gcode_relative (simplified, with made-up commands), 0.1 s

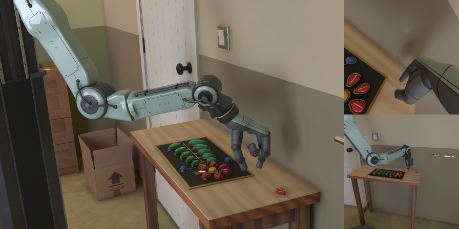R 658 265 61, 10 -9 -99, 61 79 -1, 14, tips 19 33 148, 21 80 151, 8 52 89, -13 48 80. Base. Camera 1218 -773 575, -60 74 -29, 79 61 -7

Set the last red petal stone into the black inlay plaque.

G91 G1 X17.6 Y-3.5 Z-2.4 A-0.2 B-0.3 C3.1 S14.1
